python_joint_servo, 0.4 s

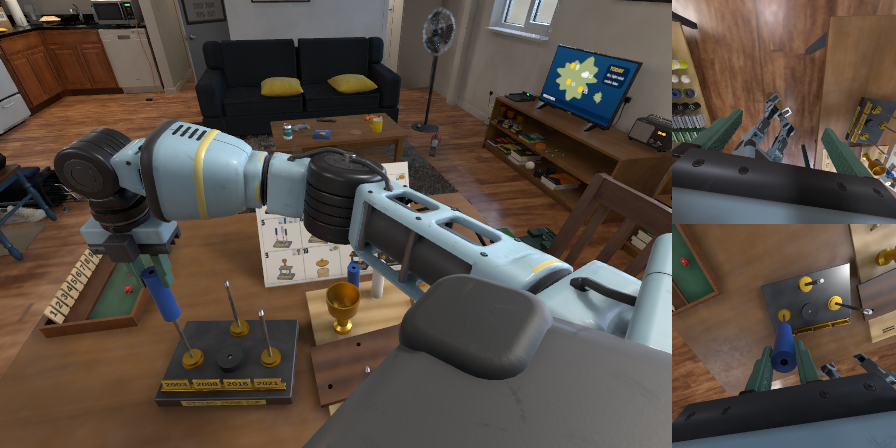R joints 101 17 -77 63 80 -97 90, 597 -125 1023, 0 0 -100, -71 -71 0, 28. L joints 139 62 -87 130 -57 104 -68, 297 261 1200, 0 1 -100, 64 -77 -1, 110. Torso joints 479. Base. Head -46 37. Camera 122 -62 1415, 56 -57 -60, -72 -70 0
right.servo_j([1.761, 0.296, -1.349, 1.103, 1.402, -1.700, 1.573])
right.gripper.move(0.028)
left.servo_j([2.434, 1.087, -1.523, 2.277, -0.995, 1.816, -1.179])
left.gripper.move(0.110)
torso.move(0.479)
base.move(0.000, 0.000, 0.000)
head.move(-0.800, 0.641)

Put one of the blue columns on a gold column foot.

right.servo_j([1.657, 0.292, -1.370, 1.088, 1.336, -1.605, 1.559])
right.gripper.move(0.000)
